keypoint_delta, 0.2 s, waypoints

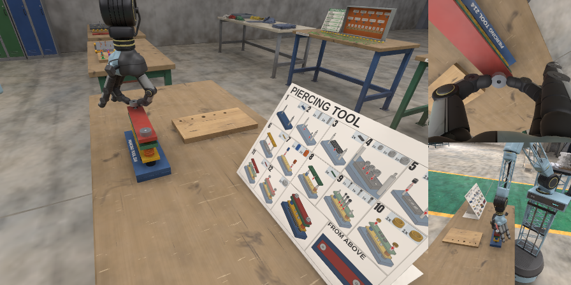R -265 325 746, -2 100 1, -96 -2 27, 26, tips 0 -27 158, 30 103 174, 0 22 160, -30 97 176. Base. Camera 471, 1 54 84, 100 -1 0

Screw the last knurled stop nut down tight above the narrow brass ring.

R500504500486500504515500496t500504499i500505497m500494497r500500500 B500500500
